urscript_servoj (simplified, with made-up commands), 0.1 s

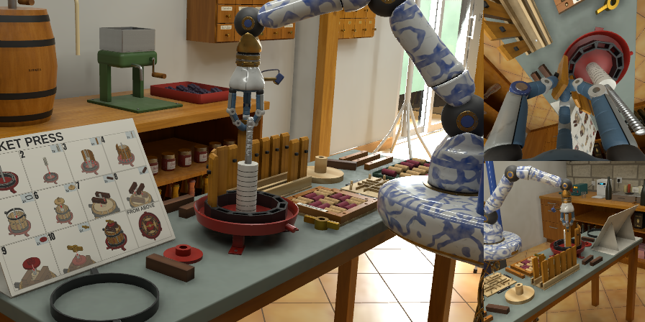R joints -21 31 8 79 -4 70 -94, 527 235 240, 0 0 -100, -55 84 0, 6, tips 0 -20 146, 6 4 145, -5 4 145. Torso joints 519. Base. Camera -416 1544 572, 57 -78 -25, -80 -59 4
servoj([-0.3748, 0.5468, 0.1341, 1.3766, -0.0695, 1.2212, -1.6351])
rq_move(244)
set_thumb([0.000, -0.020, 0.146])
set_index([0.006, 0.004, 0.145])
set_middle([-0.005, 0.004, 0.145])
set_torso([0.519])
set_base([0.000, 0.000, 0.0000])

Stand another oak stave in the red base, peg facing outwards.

servoj([-0.3875, 0.5767, 0.1956, 1.3305, -0.1075, 1.2441, -1.8148])
rq_move(255)
set_thumb([0.000, -0.009, 0.141])
set_index([-0.006, -0.003, 0.137])
set_middle([0.007, -0.004, 0.137])
